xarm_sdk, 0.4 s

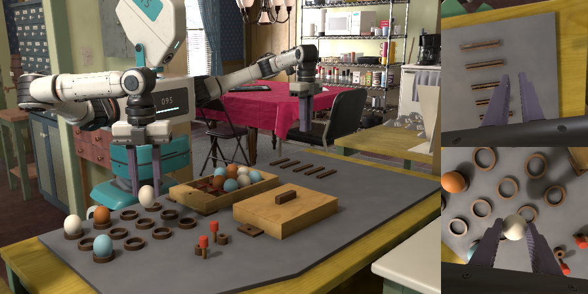R 500 -371 125, 0 -1 -100, 77 64 0, 40. L 471 360 138, 0 0 -100, 9 100 0, 16. Base. Camera 1308 -964 494, -66 70 -26, 73 68 -3
right.set_servo_cartesian([499.9, -371.0, 124.6, -179.9, 0.6, 129.7])
right.set_gripper_position(264)
left.set_servo_cartesian([471.3, 360.0, 137.6, 179.8, 0.1, 174.9])
left.set_gripper_position(105)
base.move(0.0, 0.0, 0.0)

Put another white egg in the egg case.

right.set_servo_cartesian([468.9, -274.4, 124.9, -179.9, 0.1, 129.7])
right.set_gripper_position(238)
